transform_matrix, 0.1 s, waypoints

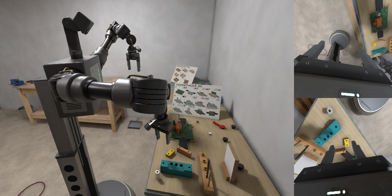R 475 -233 191, 8 8 -99, -68 74 0, 54. L 361 260 487, 0 0 -100, 57 -82 0, 110. Base. Camera 342 -860 691, 9 92 -37, 99 -12 -5
right matrix: -0.733 -0.675 0.082 0.475 -0.670 0.738 0.080 -0.233 -0.115 0.004 -0.993 0.191; gripper: 0.054
left matrix: 0.823 0.569 0.005 0.361 0.569 -0.823 -0.001 0.260 0.003 0.004 -1.000 0.487; gripper: 0.110
base: 0.000 0.000 0.000

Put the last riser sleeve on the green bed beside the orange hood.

right matrix: -0.733 -0.675 0.082 0.475 -0.671 0.737 0.079 -0.234 -0.114 0.003 -0.994 0.191
left matrix: 0.826 0.563 0.002 0.361 0.563 -0.826 -0.001 0.259 0.001 0.002 -1.000 0.488
base: 0.000 0.000 0.001
